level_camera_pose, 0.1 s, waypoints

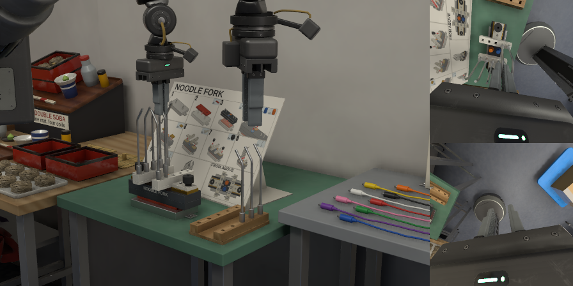R 57 198 968, -1 100 0, 17 0 -99, 28. L -127 288 1488, 0 100 0, -68 0 -74, 4. Base. Camera 549, 0 24 97, 100 0 0
R514549492499600500517500401028 L468572622500600500432500426004 B500500500

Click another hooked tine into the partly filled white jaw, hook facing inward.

L468574622500600500432500426000 B499500500
